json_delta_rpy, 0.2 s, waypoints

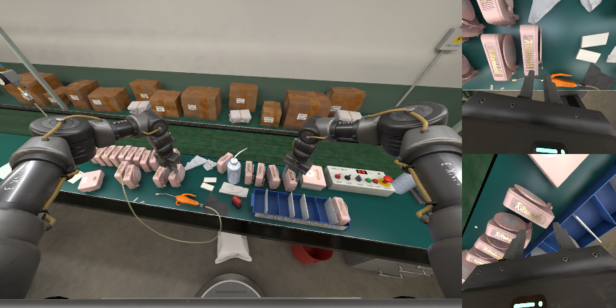R 588 -302 126, 0 0 -100, -71 -70 0, 56. L 611 288 135, 1 0 -100, -38 -93 0, 20. Base. Head 0 46. Camera 131 0 748, 70 0 -72, 0 -100 0

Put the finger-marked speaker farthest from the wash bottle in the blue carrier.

{"right": {"position": {"x": 10.2, "y": 13.0, "z": -0.2}, "rotation": {"roll": 0.0, "pitch": 0.0, "yaw": 10.0}}, "left": {"position": {"x": -0.1, "y": 0.1, "z": -0.6}}, "base": {"forward": 0.1, "left": 0.0, "turn_left": 0.0}}
